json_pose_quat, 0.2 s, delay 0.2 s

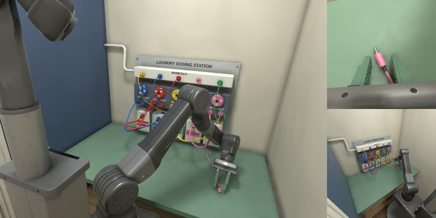R 407 -342 26, -64 10 -76, 16 99 0, 34. Base. Camera -345 -300 663, 89 31 -35, 34 -94 4
{"arm": {"position": [0.407, -0.342, 0.026], "rotation": [0.346, -0.073, -0.935, -0.026], "gripper": 0.034}, "base": [0.000, 0.000, 0.000]}

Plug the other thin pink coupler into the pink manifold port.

{"arm": {"position": [0.404, -0.342, 0.016], "rotation": [0.346, -0.073, -0.935, -0.027], "gripper": 0.000}}
